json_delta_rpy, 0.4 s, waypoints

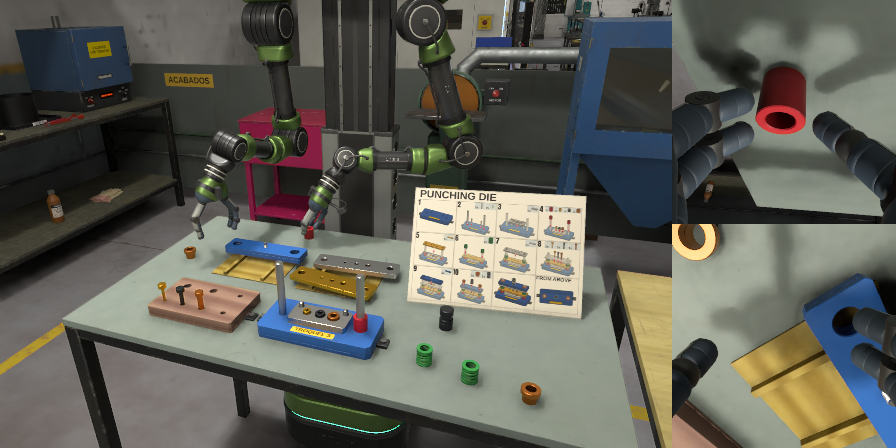R 393 -278 973, 0 0 -100, -86 50 1, 81, tips 0 -50 146, 12 48 147, -12 49 147. L 200 -77 919, -10 -42 -90, 99 -15 -4, 35, tips 0 26 145, 12 -26 147, -12 -25 147. Base. Camera 1504 453 1540, -87 -29 -40, -31 95 -2

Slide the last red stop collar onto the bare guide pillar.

{"right": {"position": {"x": 0.1, "y": -0.3, "z": 0.1}, "rotation": {"roll": -0.2, "pitch": -0.1, "yaw": 0.5}, "thumb": {"thumb_x": 0.0, "thumb_y": 0.3, "thumb_z": 0.0}, "index": {"index_x": 0.0, "index_y": 0.6, "index_z": -0.2}, "middle": {"middle_x": 0.0, "middle_y": 0.4, "middle_z": 0.0}}, "left": {"position": {"x": 0.0, "y": 0.0, "z": -12.0}, "grip": 0.08, "thumb": {"thumb_x": 0.0, "thumb_y": -6.5, "thumb_z": 0.0}, "index": {"index_x": 0.0, "index_y": 7.8, "index_z": 0.0}, "middle": {"middle_x": 0.0, "middle_y": 9.3, "middle_z": 0.0}}, "base": {"forward": 0.2, "left": -0.1, "turn_left": 0.0}}
